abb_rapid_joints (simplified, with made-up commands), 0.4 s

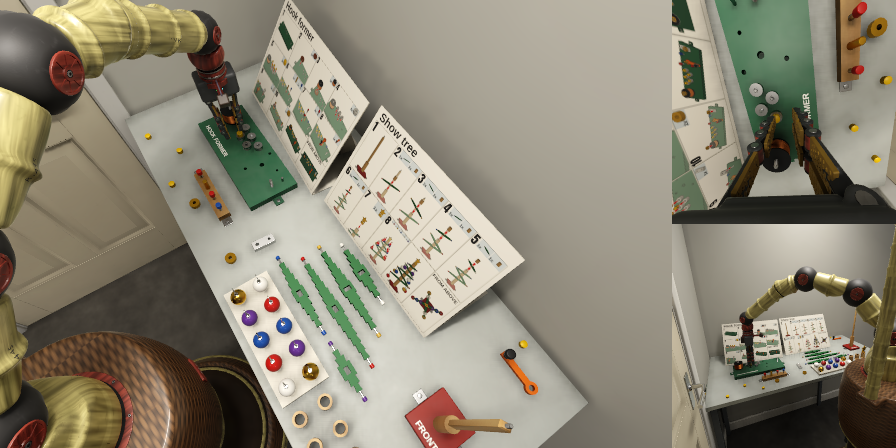R joints -35 42 23 61 0 53 -37, 632 426 82, 0 0 -100, -95 31 0, 27. Torso joints 244. Base. Camera 350 -272 877, 32 33 -89, 73 -69 1
MoveAbsJ [-35.3,42.4,22.6,61.3,-0.2,53.1,-36.7], v10, fine, tool0;
g_MoveTo 27.2;
Set_torso [243.6];
Set_base [0.0,0.0,0.0];

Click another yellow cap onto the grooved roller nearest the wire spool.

MoveAbsJ [-39.7,32.1,27.6,72.6,0.1,47.2,-1.1], v300, fine, tool0;
g_MoveTo 32.0;
Set_base [-0.1,-0.2,0.0];
